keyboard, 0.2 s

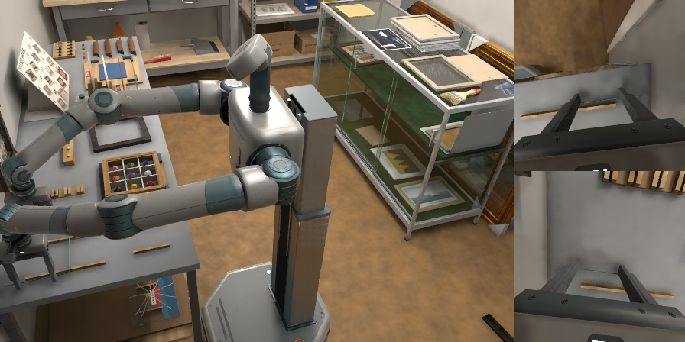R -717 1168 1116, -1 100 2, 96 0 29, 91. L -651 1168 898, 1 100 -2, -96 0 -29, 90. Base. Camera 1190, 1 63 78, 100 -2 0

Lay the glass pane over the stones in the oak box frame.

R> r2 x1 L> r2 x1
